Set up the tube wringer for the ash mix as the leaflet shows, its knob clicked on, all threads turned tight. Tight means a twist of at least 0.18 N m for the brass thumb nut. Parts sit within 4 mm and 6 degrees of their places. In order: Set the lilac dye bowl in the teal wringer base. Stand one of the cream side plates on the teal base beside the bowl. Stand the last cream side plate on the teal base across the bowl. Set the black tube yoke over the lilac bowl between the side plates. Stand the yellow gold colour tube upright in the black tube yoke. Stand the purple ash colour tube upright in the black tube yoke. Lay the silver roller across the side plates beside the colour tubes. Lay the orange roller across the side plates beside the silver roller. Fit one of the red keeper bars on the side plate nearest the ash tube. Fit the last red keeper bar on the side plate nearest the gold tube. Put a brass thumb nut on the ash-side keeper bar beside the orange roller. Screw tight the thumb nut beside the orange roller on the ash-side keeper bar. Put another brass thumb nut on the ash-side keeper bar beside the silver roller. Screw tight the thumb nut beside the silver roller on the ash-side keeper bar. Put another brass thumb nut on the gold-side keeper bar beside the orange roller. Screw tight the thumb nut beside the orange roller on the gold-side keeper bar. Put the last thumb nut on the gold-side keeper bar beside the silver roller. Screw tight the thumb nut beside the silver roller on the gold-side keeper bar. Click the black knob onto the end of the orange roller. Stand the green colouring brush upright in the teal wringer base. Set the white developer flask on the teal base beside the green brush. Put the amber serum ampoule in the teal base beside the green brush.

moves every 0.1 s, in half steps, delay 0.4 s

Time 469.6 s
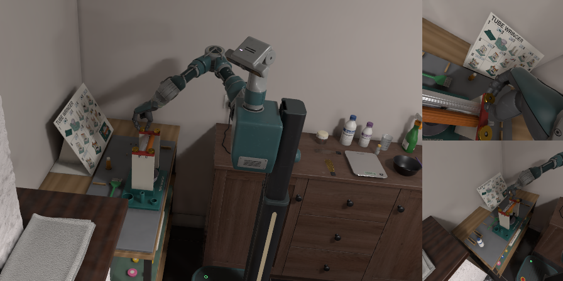C531 R450731647499600500405500530017t515531624i524563625m508563625r490543556l478541551e522668705

hold
Rt511535483i497482493
hold
hold
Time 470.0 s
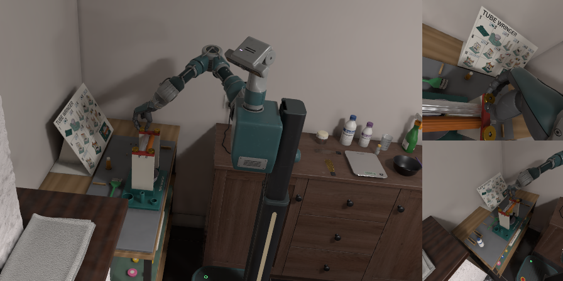C531 R450731647499600500409500541017t515531624i524562625m508563625r490543556l478541551e519668704

R501496497
hold
R501496497500502500500
Rt511535483m497480490
Rt506519494i498491497m498490496
Rt499500500i500499500m501500500
Rt500499500i500501500m501501500
Rt501499500i500502500m501502500
Rt501499500i500502500m501502500
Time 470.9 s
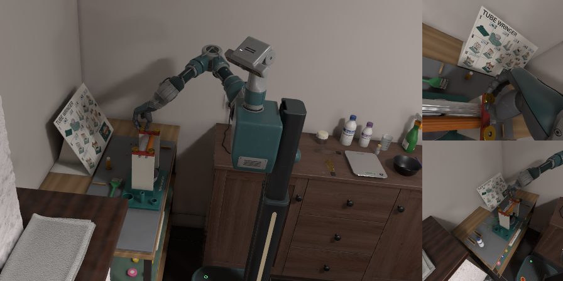C531 R450731647500600500409500541016t515531624i525562625m506563625r490543556l478541551e519667704

Rt501499500i500503500m501503500
Rt501493499i500507500m500506500r500498504l500500502
Rt501494500i499505500m499505500r500499503l500499503
Rt500496500m498503500r500498507l501498506
Ri499501500r500500504
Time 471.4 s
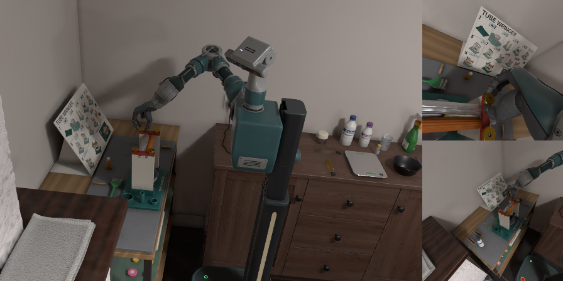C531 R450731647499600500409500541022t514528625i525564625m508565626r490543556l478541551e519667704

R503496496t500501500r500500504l500500503
R503486496r500500502l500500502
R503476496r500500502l500500502
R502472499
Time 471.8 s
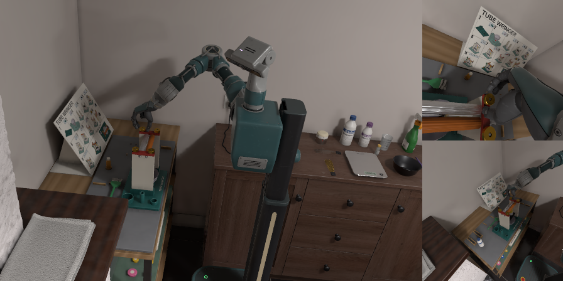C531 R450731646500600500409500541034t515522624i524570625m507571626r490542560l478540554e519667704

R502476499r500499501
Rr500499501e504490500
hold
hold
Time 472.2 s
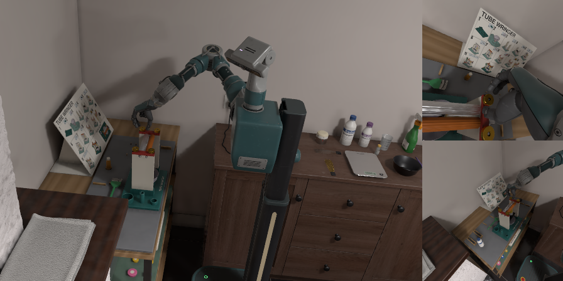C531 R450729646500600500409500541033t515523624i524571625m506571626r490541564l478540558e519667704

Rr500500501
hold
R504496498500498500500
R508490498500480500500
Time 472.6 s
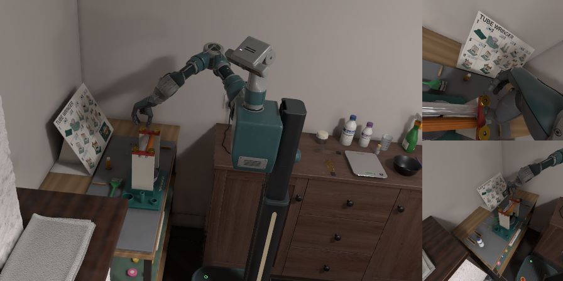C531 R450726647500600500409500541033t515523624i524571625m506571626r490541565l478540559e520665704

R514486497500458500500
R521488498500444500500
R526494498501438502500
R530498496501434502500
R534498496498434501500
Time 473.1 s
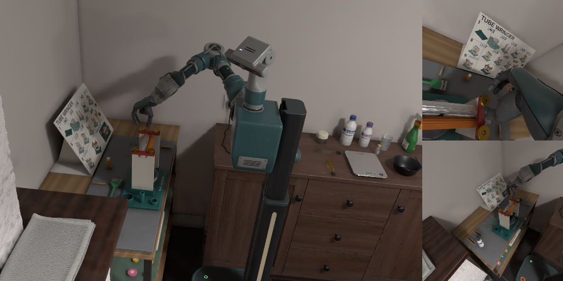C531 R450725646500600500407500536033t515523624i524571625m506571626r490540566l478540559e522665705

R541498497498434501500
R547500499500436500500
R544514498500446500500
R535528498500458500500
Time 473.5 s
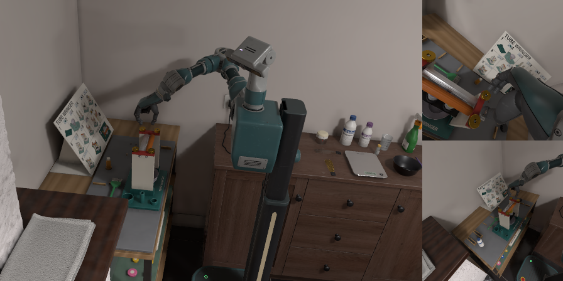C531 R455724646499600500400499494033t515523624i524571625m506571626r490540566l478540559e535672710

R521536498500476500500
R510534497500490500500
R504522498
hold
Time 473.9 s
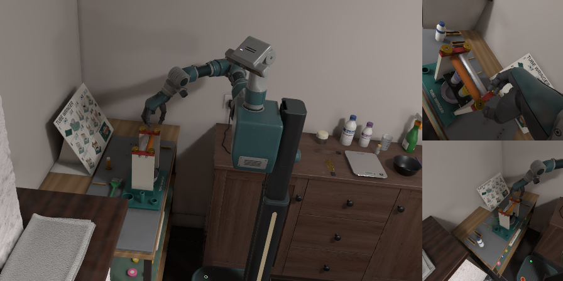C531 R464724646498600500412498452033t515523624i524571625m506571626r490541566l478540559e546679713

hold
hold
Rt500505500i500495500m500494500
R502500499500502500500
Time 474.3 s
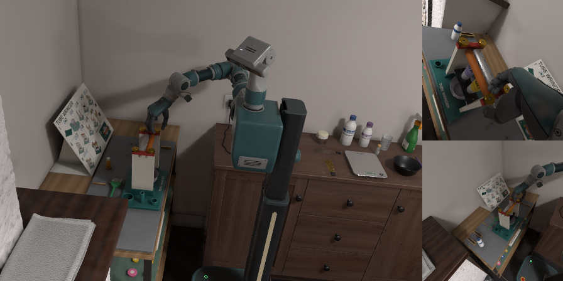C531 R466731646498600499419498442033t515523624i524571625m506571626r490540566l478540559e549681714

Rt500505500i500495500m500494500
R501500497500504500500t499504500i500495500m500494500
R501498497500506500500t499504500i500495500m500499499
R503498496500506500500t500501500i500499500m500498499
R504500498500508500500t502514496i499495498m500493497r500500498l500500499
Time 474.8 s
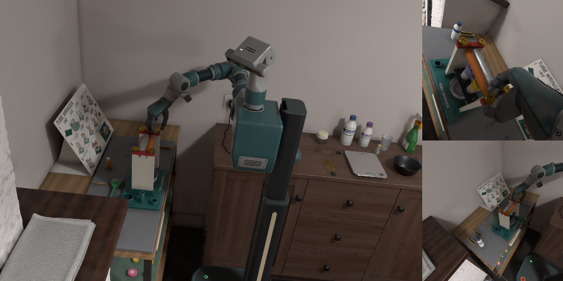C531 R466731647498600499418498443026t516526624i524567625m506567626r490541566l478540559e549681714

R504500498500510500500t503526490i498488495m499486494r500500497l500500497
R503498496500512500500i498488496l501500497
R503498496501514502500t503525491i498487496m499486494r500500497
R501498497501514502500t505527489i497485495m500484493r500500497l501501498
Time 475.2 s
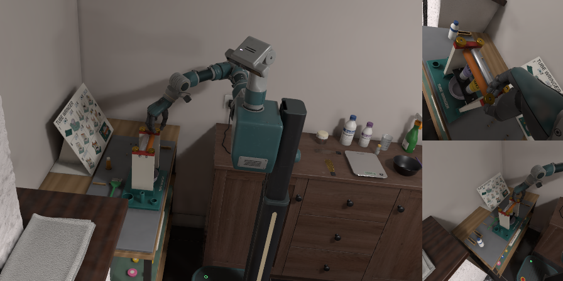C531 R466731647498600499416498446021t515528625i524564626m506565625r490540566l478540559e549681714

R501498497500514500500t506531487i497483494m500483493l500500498
R503498496502514499500r500500497l500500498
R503498496502514499500t507534485i497482494m498482492l500500498
R503498496500514500500r500501497l500501498
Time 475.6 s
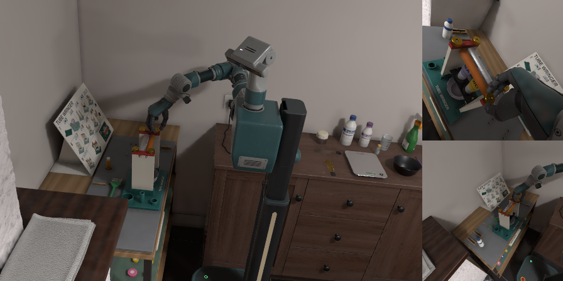C531 R466731647498600499412498453017t514531624i524564625m506563625r490540563l479540556e549681714

R504498498500514500500m499483492l500501498
R502498499500514500500t508534484i496483493r499501498
R501498497500514500500
R501498497500514500500
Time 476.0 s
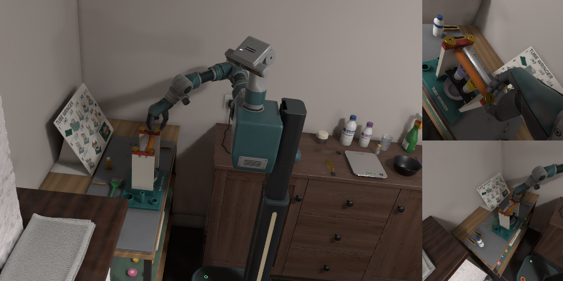C531 R466731647498600500408498461017t513531624i525563625m507563625r490540560l479540554e548681714

R503498496500514500500i496483493r500501499l500501499
R503498496500514500500
R501498497500514500500
R502498499501512502500
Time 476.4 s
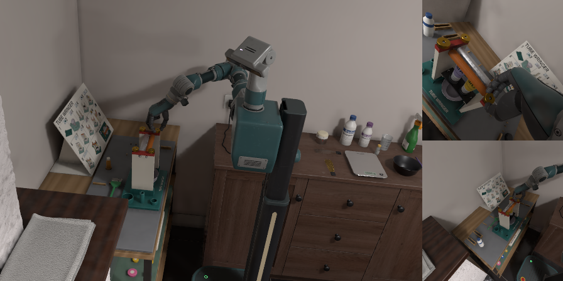C531 R466731647498600499404498471016t514531624i525562625m506562625r490541557l478541552e548681714

R502498499501508502500
R502498499500506500500
Rt510534484r500501499
R501498497502506499500
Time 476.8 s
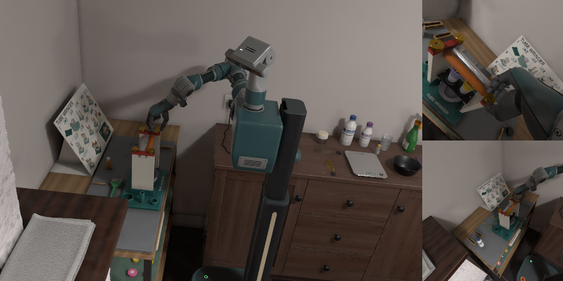C531 R466731646498600499402498480016t513531624i524562625m506562625r490542556l478542551e546680713

hold
R503498496500506500500
R503498496500506500500e502494499
R504498498500506500500t511534484e502492499
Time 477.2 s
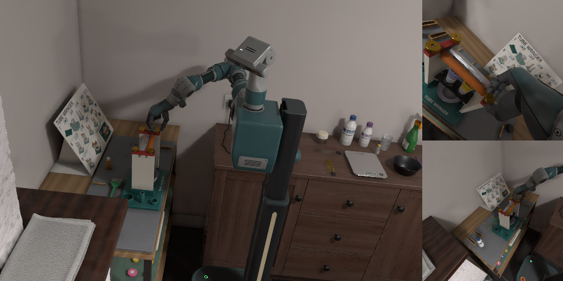C531 R466731647498600499401498485016t512531624i524562625m506562625r490542556l478542551e546680713

R501498497
R501498497500506500500
R502498499500506500500
R504498498500506500500
